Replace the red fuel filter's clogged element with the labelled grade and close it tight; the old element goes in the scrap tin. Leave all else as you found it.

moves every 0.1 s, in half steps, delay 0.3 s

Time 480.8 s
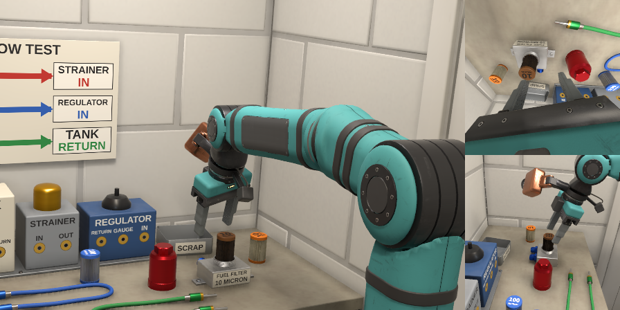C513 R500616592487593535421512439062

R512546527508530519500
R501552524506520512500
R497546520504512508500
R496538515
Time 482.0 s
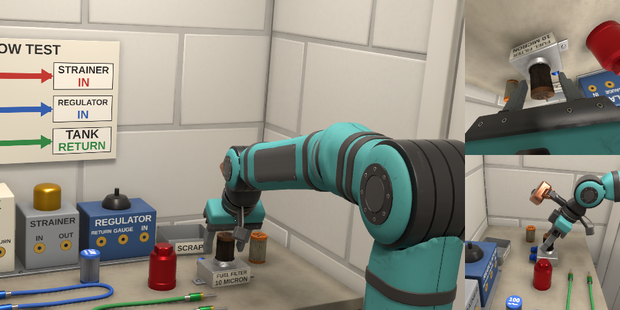C513 R504630600483587547406500466060

R500498497500500500490
R500498497500500500490
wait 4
R501488498
R501478498
R500458497
R500440497
R501428496
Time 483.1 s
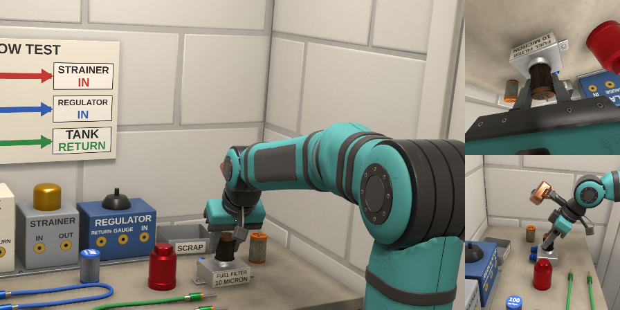C513 R504630600483587547406500466037

R501428496
R502430494
R501442496
hold
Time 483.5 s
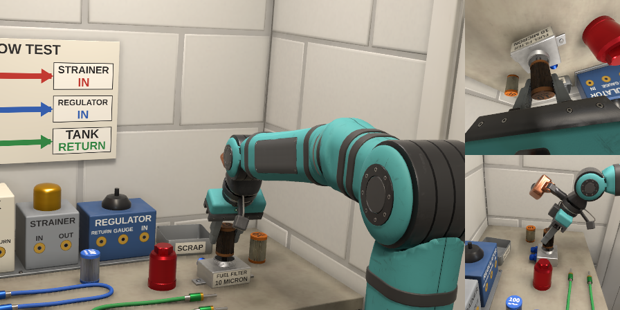C513 R504622600483587547406500466037

R500496500
R499508502
hold
hold
